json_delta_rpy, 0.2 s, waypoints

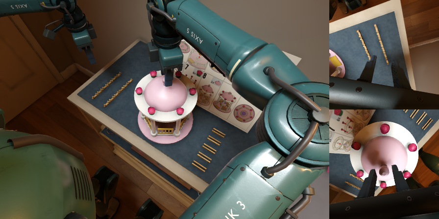R 460 -15 257, 0 0 -100, -65 -76 0, 34. L 437 306 180, 0 -1 -100, 50 87 -1, 34. Base. Camera 168 -213 647, 43 30 -85, 57 -82 0

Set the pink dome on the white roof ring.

{"right": {"position": {"x": -1.5, "y": -24.5, "z": 13.4}, "rotation": {"roll": 0.0, "pitch": 0.0, "yaw": -1.5}}, "left": {"position": {"x": -0.2, "y": 0.0, "z": 0.1}}, "base": {"forward": -0.1, "left": 0.0, "turn_left": 0.0}}
